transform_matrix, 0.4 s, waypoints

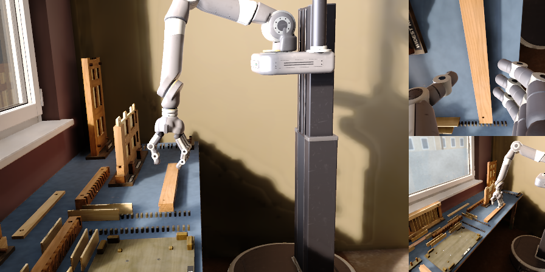R 525 183 115, 8 -3 -100, -98 19 -8, 70, tips 0 -48 176, 30 46 178, 0 46 178, -30 45 178. Base. Camera 423 1704 529, -2 -98 -21, -100 3 -4
matrix: -0.190 -0.979 0.076 0.525 -0.982 0.189 -0.026 0.183 0.012 -0.080 -0.997 0.115; gripper: 0.070; thumb: 0.000 -0.048 0.176; index: 0.030 0.046 0.178; middle: 0.000 0.046 0.178; ring: -0.030 0.045 0.178
base: 0.000 0.000 0.000

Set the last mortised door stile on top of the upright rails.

matrix: -0.018 -0.996 0.084 0.523 -1.000 0.018 0.002 0.181 -0.004 -0.084 -0.996 0.097; gripper: 0.071; ring: -0.030 0.046 0.178
base: 0.000 0.000 0.001
